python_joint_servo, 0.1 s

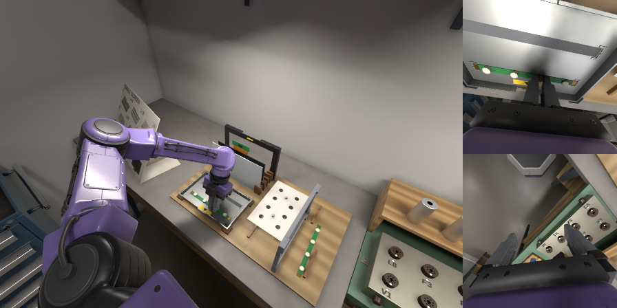R joints 124 74 64 126 66 110 -131, 400 -280 241, 0 0 -100, 57 82 0, 94. L joints 104 69 46 98 -55 -87 -128, 404 406 30, -28 -1 -96, 7 -100 -1, 11. Torso joints 838. Base. Camera 111 55 700, 55 50 -67, 67 -74 0
right.servo_j([2.169, 1.294, 1.114, 2.205, 1.145, 1.928, -2.280])
right.gripper.move(0.094)
left.servo_j([1.819, 1.207, 0.796, 1.706, -0.961, -1.520, -2.226])
left.gripper.move(0.011)
torso.move(0.838)
base.move(0.000, 0.000, 0.000)

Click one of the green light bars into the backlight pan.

right.servo_j([2.171, 1.296, 1.115, 2.205, 1.144, 1.929, -2.282])
left.servo_j([1.832, 1.216, 0.795, 1.716, -0.957, -1.531, -2.220])
left.gripper.move(0.000)
